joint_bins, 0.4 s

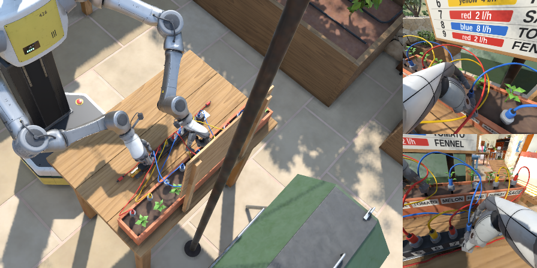R joints 65 22 -94 89 16 -67 148, 684 80 57, 24 46 -85, 87 -50 -3, 14, tips 16 29 122, 18 72 124, 7 47 80, -11 43 71. L joints 66 46 -90 82 25 -49 143, 830 206 121, 39 -41 -82, -70 -71 3, 14, tips 16 -30 122, 18 -73 123, 7 -47 80, -11 -44 71. Torso joints 784. Base. Camera 1230 -450 1708, -25 41 -88, 72 69 11

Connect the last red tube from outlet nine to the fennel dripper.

129 134 131 139 129 123 127 34 128 128 128 128 128 128 128 128 128 128 128 128 129 135 130 138 130 124 127 35 128 128 128 128 128 128 128 128 128 128 128 128 128 128 128 128
